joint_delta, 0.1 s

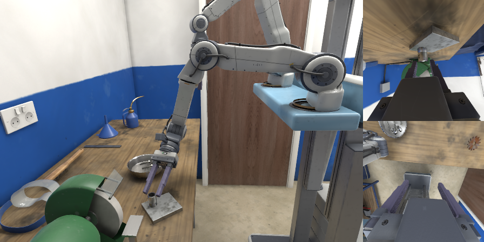R joints -16 12 114 0 54 15, 628 -89 1220, 0 0 -100, 0 -100 0, 80. L joints -11 74 90 -85 60 -19, 771 304 961, 23 83 -50, -96 27 0, 34. Torso joints 893. Camera 602 857 1379, 11 -94 -32, -99 -10 -5

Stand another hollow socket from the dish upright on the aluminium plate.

L482432520565507457500
